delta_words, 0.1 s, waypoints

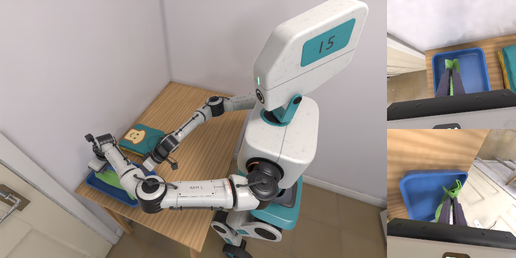R -283 799 411, -68 65 -33, -17 -58 -80, 7. L -439 796 472, -39 91 10, 39 7 92, 7. Base. Camera 1662, -1 74 68, 100 1 0

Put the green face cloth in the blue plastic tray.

R right 8 down 19 away 2 ccw 1 tipleft 1 close 3 L right 6 down 19 away 5 ccw 1 close 2 B500500500
